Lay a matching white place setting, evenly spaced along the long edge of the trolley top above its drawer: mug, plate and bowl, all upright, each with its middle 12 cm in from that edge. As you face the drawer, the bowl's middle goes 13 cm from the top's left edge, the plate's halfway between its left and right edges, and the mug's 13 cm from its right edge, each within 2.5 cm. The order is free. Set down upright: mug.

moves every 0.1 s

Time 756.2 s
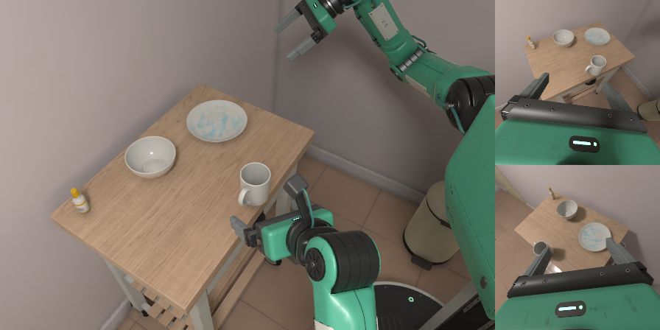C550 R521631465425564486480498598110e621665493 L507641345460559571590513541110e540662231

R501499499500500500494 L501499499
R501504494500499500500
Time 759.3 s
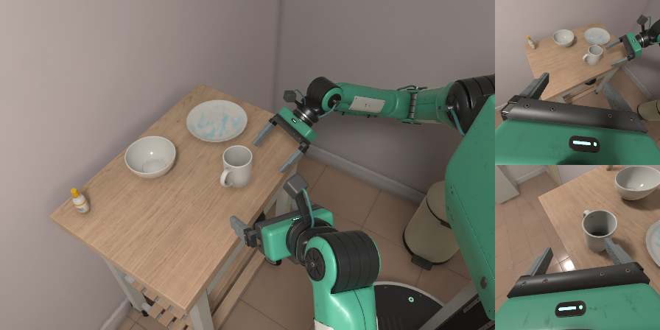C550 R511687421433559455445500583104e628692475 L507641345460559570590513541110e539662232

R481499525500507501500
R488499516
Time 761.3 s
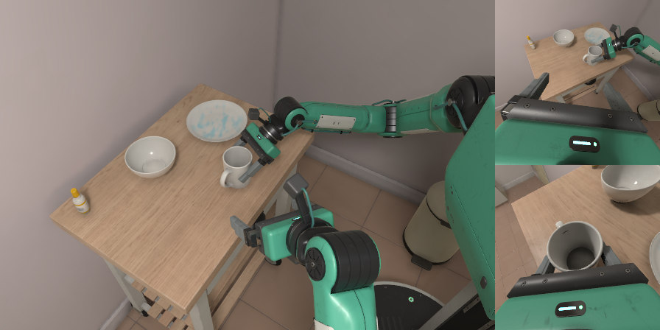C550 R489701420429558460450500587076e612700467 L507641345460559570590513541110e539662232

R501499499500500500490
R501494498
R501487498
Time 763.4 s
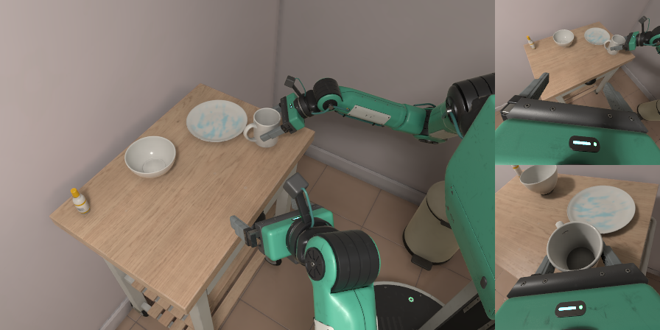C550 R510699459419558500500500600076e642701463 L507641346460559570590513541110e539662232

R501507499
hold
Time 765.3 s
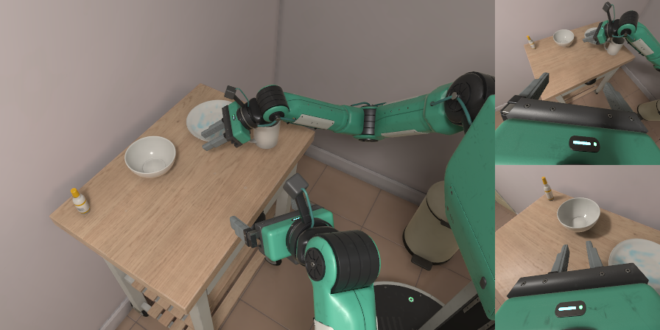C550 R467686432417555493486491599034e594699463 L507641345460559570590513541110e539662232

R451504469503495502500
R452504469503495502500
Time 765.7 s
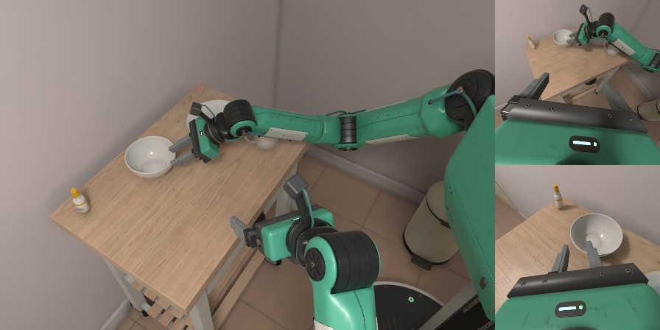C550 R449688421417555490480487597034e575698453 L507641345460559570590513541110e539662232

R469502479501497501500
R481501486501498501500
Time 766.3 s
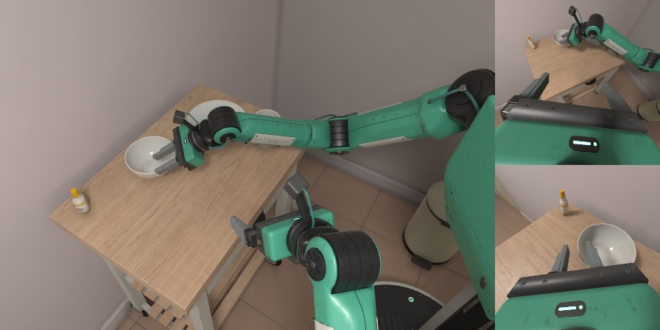C550 R439689415417554488477485596034e567696447 L507641345460559570590513541110e539662232

R495508499
R488517499
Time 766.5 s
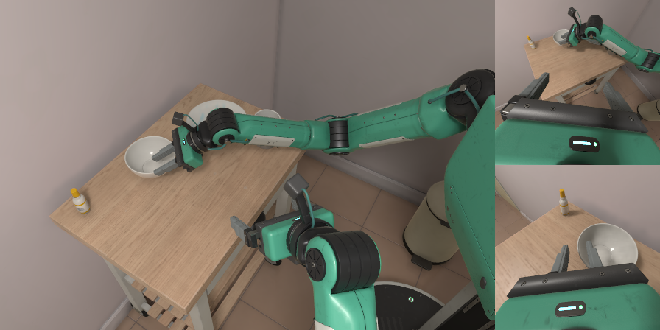C550 R438691415417554488477485596034e567696447 L507641345460559570590513541110e539662232

R484524499
R483524499
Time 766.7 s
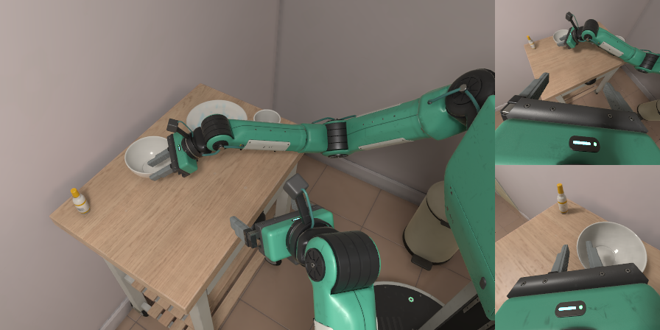C550 R434697415417554488477485596034e566696445 L507641345460559570590513541110e539662232

R486520499
R491514498500500501466
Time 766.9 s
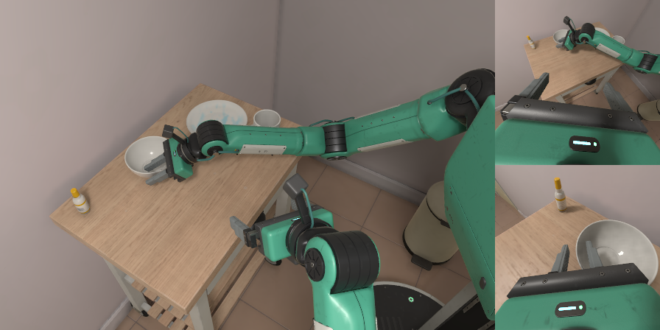C550 R431701414417554488477485596030e564697443 L507641345460559570590513541110e539662232

R496507499
R499502499500500500500
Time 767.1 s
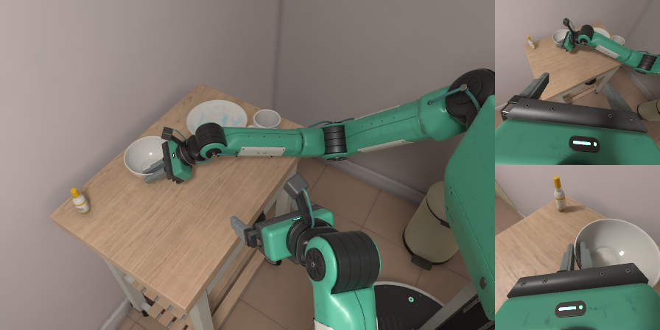C550 R430702414416553488477485596013e564697442 L507641345460559570590513541110e539662232

hold
hold
hold
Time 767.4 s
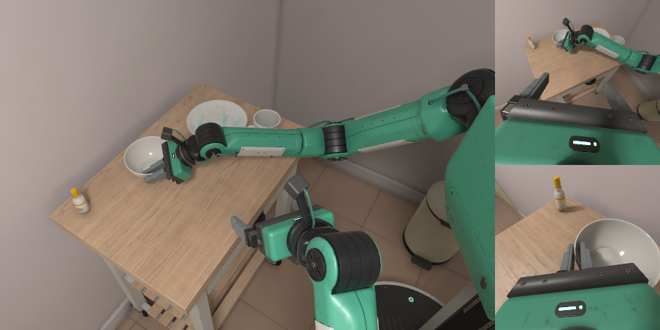C550 R430702414416554488477485596012e564697442 L507641345460559571590513541110e539662232

hold
R500495500
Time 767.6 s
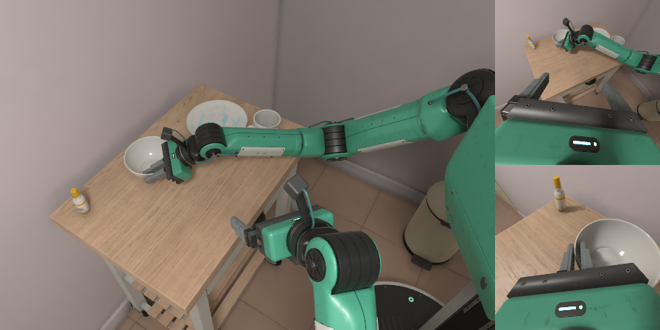C550 R430702414416554488477485596012e564697442 L507641345460559571590513541110e539662232

R500488500
R501482500
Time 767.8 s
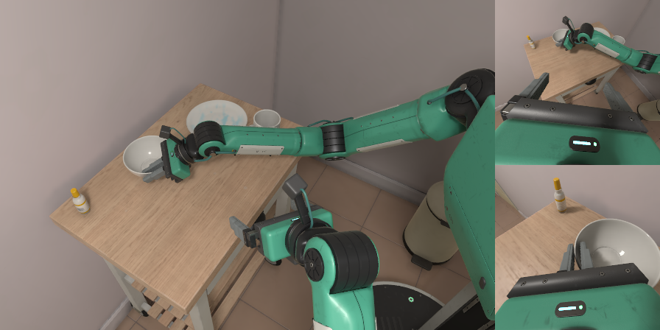C550 R430701414417554488477486596012e563696442 L507641345460559570590513541110e539662232

R502481500
R503486499
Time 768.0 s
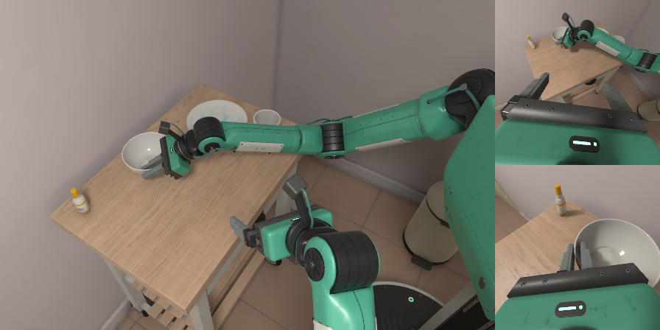C550 R430697414417554488477486596012e562695442 L507641345460559570590513541110e539662232

R502493499502500501500
R501497500
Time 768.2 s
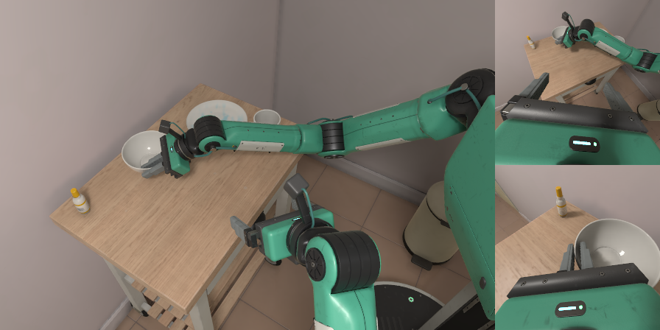C550 R430696414417554488477485596012e562695443 L507641345460559570590513541110e539662232

hold
hold
hold
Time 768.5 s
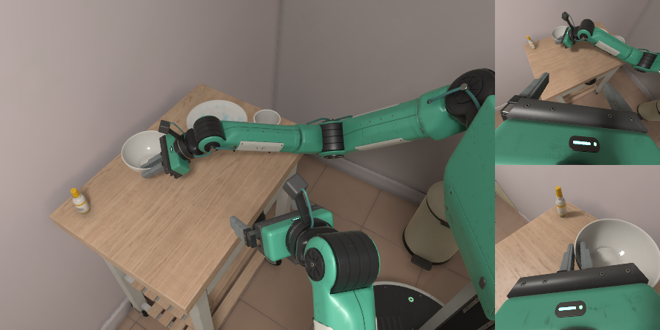C550 R430696414417554488477485596012e562695443 L507641345460559570590513541110e539662232

R507498491501498500500e501503496
R513498480501495500500e503505495
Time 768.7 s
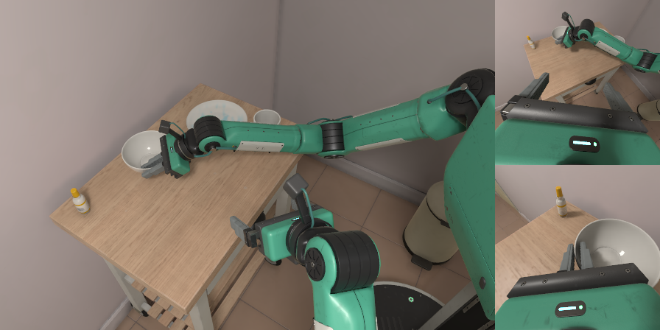C550 R431696413417554487476485596012e562695442 L507641345460559570590513541110e539662232

R519498468501492501500
R523497460501489501500
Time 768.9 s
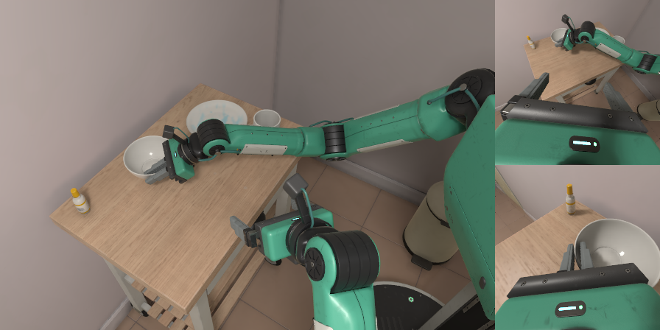C550 R434696407418554483471485594012e564697442 L507641345460559570590513541110e539662232

R527498455501488500500
R528498453501487500500
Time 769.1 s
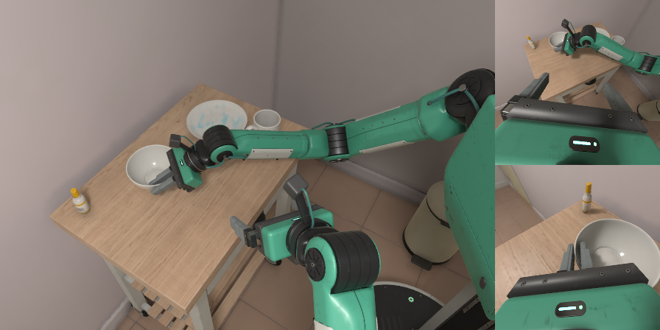C550 R439696398419554476463485592012e566698442 L507641345460559571590513541110e539662231

R528498452500487500500
R528498452500487500500
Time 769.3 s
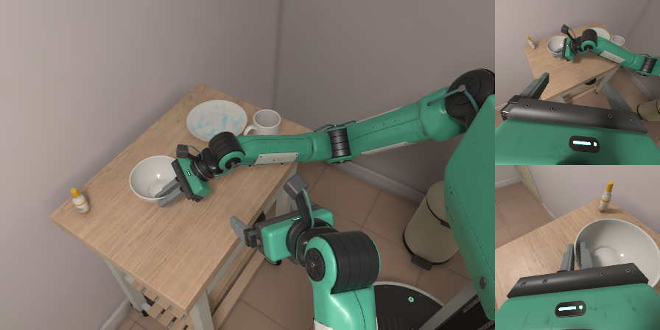C550 R445696388422554469454485588012e567700441 L507641345460559570590513541110e539662231

R529498452501487501500
R529498453501487501500
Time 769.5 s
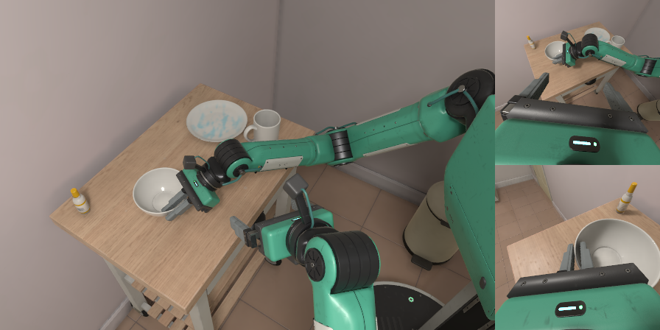C550 R451696378425554462446485583012e568701440 L507641345460559570590513541110e539662231

R529498454500487500500
R528500455500488500500
